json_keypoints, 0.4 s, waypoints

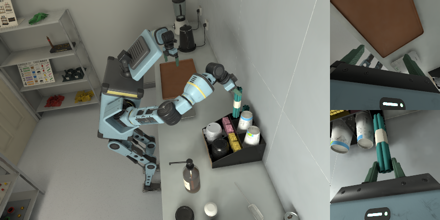R 707 -270 347, 61 1 -79, -3 100 -1, 38. L 381 283 247, 1 0 -100, 64 -77 1, 110. Base. Camera 367 -1182 1165, -5 72 -69, 99 -7 -15
{"right": {"points": [633.5, -271.9, 441.8, 708.0, -299.2, 347.2, 706.3, -241.3, 346.9]}, "left": {"points": [379.7, 283.1, 367.5, 422.3, 232.8, 248.0, 338.8, 332.3, 246.9]}, "base": [0.0, 0.0, 0.000]}

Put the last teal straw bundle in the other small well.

{"right": {"points": [632.4, -271.7, 357.7, 707.0, -297.4, 263.1, 705.4, -241.4, 263.2]}, "left": {"points": [379.6, 283.1, 367.4, 422.2, 232.7, 248.0, 338.7, 332.3, 246.9]}}
